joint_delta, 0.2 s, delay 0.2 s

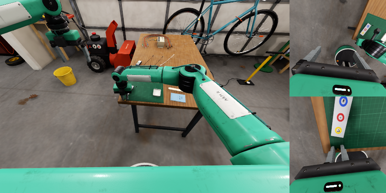R joints 84 -5 -101 65 89 -78 70, 609 136 14, -1 0 -100, 0 -100 0, 20. L joints 119 51 -105 91 108 -97 39, 609 333 313, 0 0 -100, 0 -100 0, 110. Torso joints 538. Camera 134 1 574, 66 -1 -75, -1 -100 0

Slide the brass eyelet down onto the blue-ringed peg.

R499500499499499500499480
